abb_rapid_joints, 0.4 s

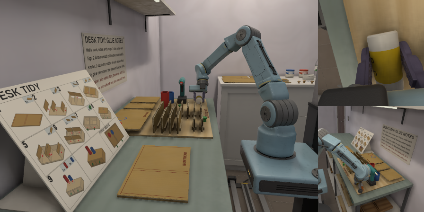R joints 71 35 26 98 -20 86 -165, 372 -323 886, -1 50 -87, 100 3 1, 37. Torso joints 405. Base. Camera 381 976 1205, 18 -95 -26, -98 -18 -3
MoveAbsJ [71.0,35.3,26.2,97.9,-19.7,85.6,-165.3], vmax, fine, tool0;
g_MoveTo 37.2;
Set_torso [404.8];
Set_base [0.0,0.0,0.0];

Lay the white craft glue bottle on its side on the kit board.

MoveAbsJ [71.0,35.4,26.2,98.0,-19.6,85.4,-165.2], vmax, fine, tool0;
g_MoveTo 52.3;
Set_base [0.0,0.2,0.0];
